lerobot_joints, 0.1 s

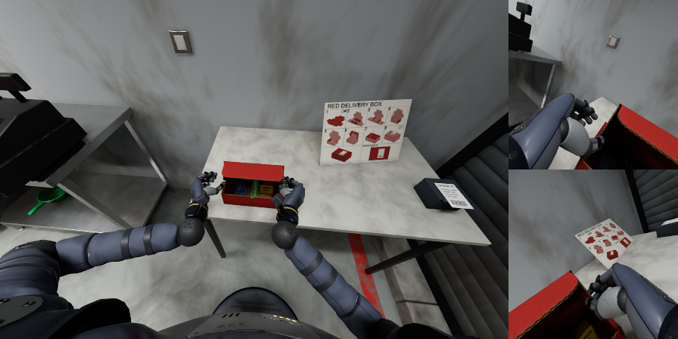R joints 3 14 -44 114 -57 -66 135, 522 -81 135, 84 38 -38, 47 -87 18, 0, tips 16 39 124, 21 56 127, 3 52 125, -13 53 121, -28 49 109. L joints 30 52 -75 125 -38 -74 160, 506 163 144, 76 -50 -42, -61 -77 -19, 31, tips 15 -24 124, 21 -71 125, 4 -69 125, -13 -70 121, -28 -72 109. Torso joints 737. Base. Camera 127 4 645, 66 4 -75, 6 -100 0
{"right_j1.pos": 2.7, "right_j2.pos": 14.1, "right_j3.pos": -44.5, "right_j4.pos": 113.7, "right_j5.pos": -57.4, "right_j6.pos": -66.4, "right_j7.pos": 135.1, "right_grip.pos": 0, "right_thumb_x.pos": 15.6, "right_thumb_y.pos": 38.7, "right_thumb_z.pos": 124.0, "right_index_x.pos": 20.8, "right_index_y.pos": 56.2, "right_index_z.pos": 126.5, "right_middle_x.pos": 3.5, "right_middle_y.pos": 51.8, "right_middle_z.pos": 125.4, "right_ring_x.pos": -12.5, "right_ring_y.pos": 52.6, "right_ring_z.pos": 120.9, "right_little_x.pos": -27.8, "right_little_y.pos": 49.2, "right_little_z.pos": 109.0, "left_j1.pos": 29.5, "left_j2.pos": 51.8, "left_j3.pos": -75.4, "left_j4.pos": 124.8, "left_j5.pos": -38.0, "left_j6.pos": -74.0, "left_j7.pos": 159.9, "left_grip.pos": 32, "left_thumb_x.pos": 15.2, "left_thumb_y.pos": -24.4, "left_thumb_z.pos": 124.3, "left_index_x.pos": 20.7, "left_index_y.pos": -70.5, "left_index_z.pos": 125.3, "left_middle_x.pos": 4.2, "left_middle_y.pos": -69.5, "left_middle_z.pos": 125.5, "left_ring_x.pos": -12.6, "left_ring_y.pos": -70.4, "left_ring_z.pos": 121.5, "left_little_x.pos": -27.7, "left_little_y.pos": -72.3, "left_little_z.pos": 109.2, "t1.pos": 736.6, "forward.pos": 0.0, "left.pos": 0.0, "turn_left.pos": 0.0}

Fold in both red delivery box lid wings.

{"right_j1.pos": 2.3, "right_j2.pos": 13.8, "right_j3.pos": -44.5, "right_j4.pos": 113.1, "right_j5.pos": -57.8, "right_j6.pos": -66.7, "right_j7.pos": 135.5, "right_grip.pos": 1, "right_thumb_x.pos": 14.2, "right_thumb_y.pos": 55.2, "right_thumb_z.pos": 117.8, "right_index_x.pos": 20.1, "right_index_y.pos": 41.0, "right_index_z.pos": 121.0, "right_middle_x.pos": 3.8, "right_middle_y.pos": 49.2, "right_middle_z.pos": 124.3, "right_ring_x.pos": -12.5, "right_ring_y.pos": 52.5, "right_ring_z.pos": 120.9, "right_little_x.pos": -27.8, "right_little_y.pos": 49.8, "right_little_z.pos": 108.9, "left_j1.pos": 33.6, "left_j2.pos": 64.8, "left_j3.pos": -75.4, "left_j4.pos": 129.1, "left_j5.pos": -29.8, "left_j6.pos": -60.7, "left_j7.pos": 157.9, "left_grip.pos": 45, "left_thumb_x.pos": 15.2, "left_thumb_y.pos": -17.3, "left_thumb_z.pos": 124.3, "left_index_x.pos": 20.7, "left_index_y.pos": -76.5, "left_index_z.pos": 125.3, "left_middle_x.pos": 4.2, "left_middle_y.pos": -76.4, "left_middle_z.pos": 125.5, "left_ring_x.pos": -12.6, "left_ring_y.pos": -76.4, "left_ring_z.pos": 121.5, "left_little_x.pos": -27.7, "left_little_y.pos": -79.3, "left_little_z.pos": 109.2, "t1.pos": 737.8, "forward.pos": -0.1, "left.pos": 0.0, "turn_left.pos": 0.0}
